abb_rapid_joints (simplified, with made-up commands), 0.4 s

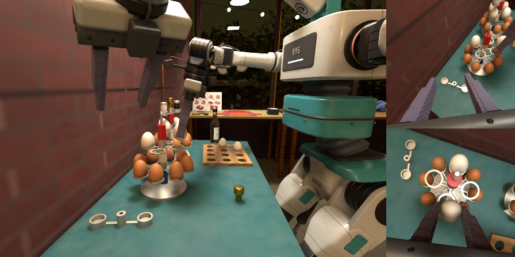R joints 95 -1 -95 73 -98 82 72, 527 68 194, 25 1 -97, 5 -100 0, 43. L joints 88 61 -73 66 -61 76 -54, 608 348 316, 38 -60 -71, -84 -54 0, 59. Torso joints 292. Base. Camera 483 698 339, 1 -98 -21, -100 0 -1
T_ROB_R: MoveAbsJ [95.0,-0.9,-94.9,73.1,-97.6,82.3,72.2], v10, fine, tool0;
T_ROB_R: g_MoveTo 43.3;
T_ROB_L: MoveAbsJ [88.0,61.0,-73.4,66.3,-61.2,75.6,-53.5], v10, fine, tool0;
T_ROB_L: g_MoveTo 59.3;
Set_torso [291.9];
Set_base [0.0,0.0,0.0];

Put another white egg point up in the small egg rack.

T_ROB_R: MoveAbsJ [93.8,-3.4,-95.5,68.7,-98.6,80.7,70.5], v50, fine, tool0;
T_ROB_R: g_MoveTo 40.2;
T_ROB_L: MoveAbsJ [87.9,61.1,-73.4,66.2,-61.1,75.6,-53.6], v10, fine, tool0;
Set_base [-0.1,0.0,0.0];
